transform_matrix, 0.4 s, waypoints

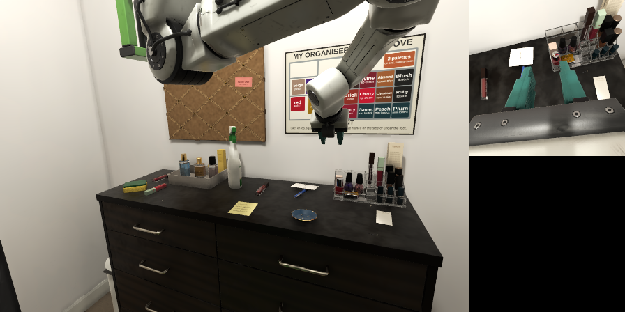R 711 -265 239, 76 -4 -65, -5 -100 1, 39. Base. Camera -86 -313 361, 88 43 -22, 43 -90 -5
matrix: 0.650 -0.046 0.758 0.711 -0.026 -0.999 -0.038 -0.265 0.759 0.006 -0.651 0.239; gripper: 0.039
base: 0.000 0.000 0.000

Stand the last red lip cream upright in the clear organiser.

matrix: 0.845 -0.065 0.531 0.680 -0.055 -0.998 -0.035 -0.127 0.532 0.000 -0.847 0.222
